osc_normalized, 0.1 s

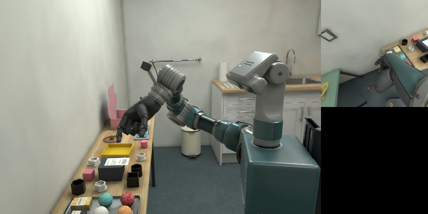R 433 40 1219, 0 79 -61, 90 -26 -34, 49, tips 15 3 124, 15 90 126, 6 44 75, -10 40 66, -21 39 60. Base. Camera 181 714 1501, 22 -94 -27, -98 -22 -4

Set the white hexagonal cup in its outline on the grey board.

[0.090, -0.051, -0.085, -0.029, -0.016, -0.097, -0.02, 0.000, 0.000, 0.000, 0.000, 0.000, 0.000, 0.000, 0.000, 0.000, 0.000, 0.000, 0.000, 0.000, 0.000, 0.000, 0.000, 0.000, 0.000]
